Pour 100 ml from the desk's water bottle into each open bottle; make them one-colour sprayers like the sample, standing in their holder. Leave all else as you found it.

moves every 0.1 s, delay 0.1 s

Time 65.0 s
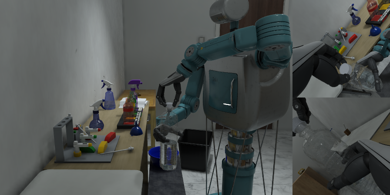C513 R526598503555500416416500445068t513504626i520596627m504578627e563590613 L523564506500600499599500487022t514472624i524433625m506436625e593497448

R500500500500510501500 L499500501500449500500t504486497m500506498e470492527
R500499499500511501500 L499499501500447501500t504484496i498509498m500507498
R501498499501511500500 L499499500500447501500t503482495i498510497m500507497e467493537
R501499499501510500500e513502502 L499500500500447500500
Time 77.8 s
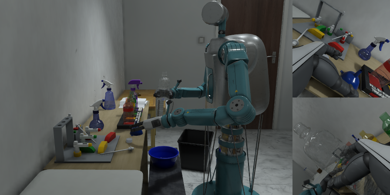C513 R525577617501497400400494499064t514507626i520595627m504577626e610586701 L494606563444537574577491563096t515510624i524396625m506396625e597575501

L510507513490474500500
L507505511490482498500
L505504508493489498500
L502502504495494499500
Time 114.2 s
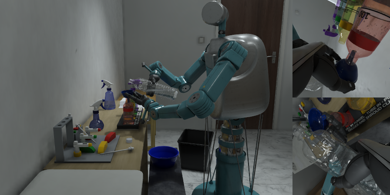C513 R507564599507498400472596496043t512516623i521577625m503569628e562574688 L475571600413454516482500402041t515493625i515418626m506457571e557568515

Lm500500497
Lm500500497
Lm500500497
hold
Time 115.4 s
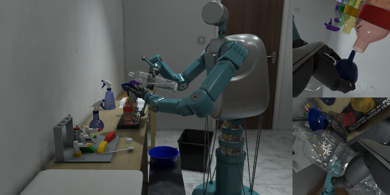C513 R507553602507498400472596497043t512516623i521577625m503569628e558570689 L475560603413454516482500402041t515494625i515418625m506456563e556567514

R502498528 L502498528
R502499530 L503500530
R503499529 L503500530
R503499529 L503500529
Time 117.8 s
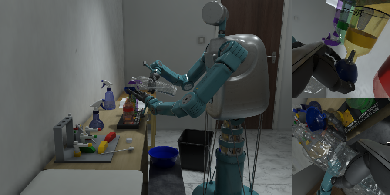C513 R508564624506498400474597497043t512516623i521577625m503569628e571573703 L476570625416449519482494402045t514495624i515416625m506455563e552573534

R500500500501499496500 L501500499499500500500t500506500i500493500m500501502
R501500500501500495500 L500504499497500498500t500504500m500501505
R502500500501500494500 L500509499495499495500t500501500m500500506
R502500500501500494500 L501512499494499493500t501499500m500500506
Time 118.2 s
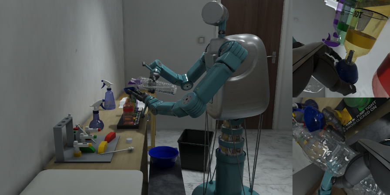C513 R509565624506499400480598497043t512516623i521577625m503569628e569573703 L476572625414453520482491402052t514499624i515409625m506456567e553573533

R501500500501500495500 L501514499493499492500m500500506
R501500500501500495500 L500513498493499492500m500501505
R501500500501500494500 L501511499494499493500
R500500500501500494500 L501506499496500496500
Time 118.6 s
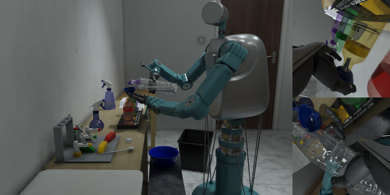C513 R509565624506499400486599498043t512516623i521577625m503569628e568572703 L476578624409465522482484403050t515498624i515409625m506456573e557576532

R500500500501500495500 Lm500500501
R500500500501500495500
R501500500501500495500
hold
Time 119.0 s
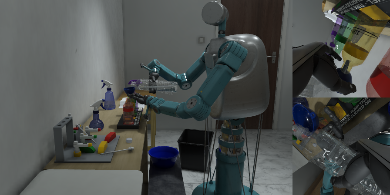C513 R509565624506500400493600499043t513516623i521577625m503569628e567571702 L476579624409466523482483403050t515498624i515409625m506456574e557576532

R500499500500500497500
hold
hold
R500499500501500499500
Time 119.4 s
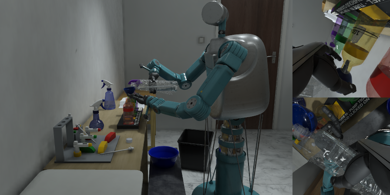C513 R509565624506499400495600499043t513515623i521577625m503569628e567571702 L476579624409466523482483403050t515498624i515409625m506456574e557576532

hold
hold
hold
hold
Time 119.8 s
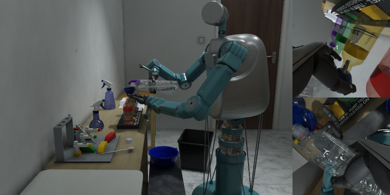C513 R509565624506500400495600499043t513515623i521577625m503569628e567571702 L476579624409466523482483403050t515498624i515409625m506456574e557576532

hold
hold
hold
hold
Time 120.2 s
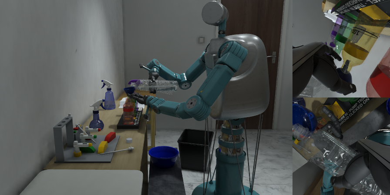C513 R509565624506500400495600499043t513515623i521577625m503569628e567571702 L476579624409466523482483403050t515498624i515409625m506456574e557576532

hold
hold
hold
hold
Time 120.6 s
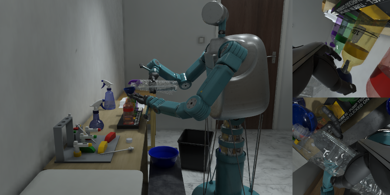C513 R509565624506500400495600499043t513515623i521577625m503569628e567571702 L476579624409466523482483403050t515498624i515409625m506456574e557576532

hold
hold
hold
hold
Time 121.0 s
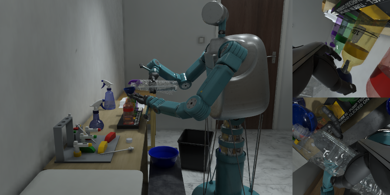C513 R509565624506500400495600499043t513515623i521577625m503569628e567571702 L476579624409466523482483403050t515498624i515409625m506456574e557576532

hold
hold
hold
hold
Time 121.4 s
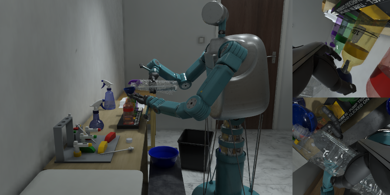C513 R509565624506500400495600499043t513515623i520577625m503569628e567571702 L476579624409466523482483403050t515498624i515409625m506456574e557576532

hold
hold
hold
hold
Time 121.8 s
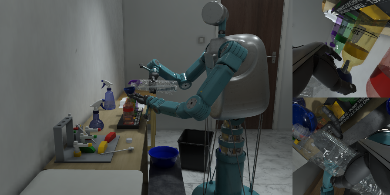C513 R509565624506500400495600499043t513516623i520577625m503569628e567571702 L476579624409466523482483403050t515498624i515409625m506456574e557576532

hold
hold
hold
hold
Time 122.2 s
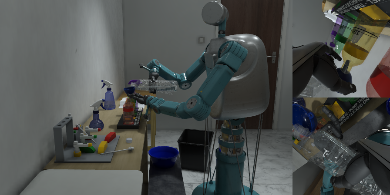C513 R509565624506500400495600499042t513516623i520577625m503569628e567571702 L476579624409466523482483403050t515498624i515409625m506456574e557576532

hold
hold
hold
hold
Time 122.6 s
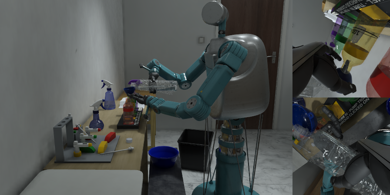C513 R509565624506500400495600499042t513516623i520577625m503569628e567571702 L476579624409466523482483403050t515498624i515409625m506456574e557576532

hold
hold
hold
hold
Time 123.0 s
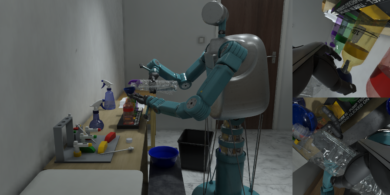C513 R509565624506500400495600499042t513516623i520577625m503569628e567571702 L476579624409466523482483403050t515498624i515409625m506456574e557576532

hold
hold
hold
hold
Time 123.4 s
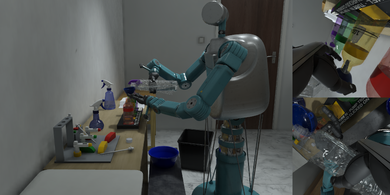C513 R509565624506500400495600499042t513516623i520577625m503569628e567571702 L476579624409466523482483403050t515498624i515409625m506456574e557576532

hold
hold
hold
hold
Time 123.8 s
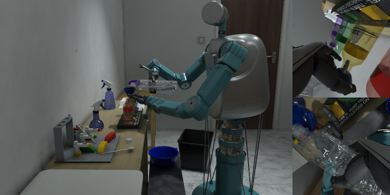C513 R509565624506500400495600499042t513516623i520577625m503569628e567571702 L476579624409466523482483403050t515498624i515409625m506456574e557576532

hold
R501499499
R501498499500500498500
R500498499501500497500
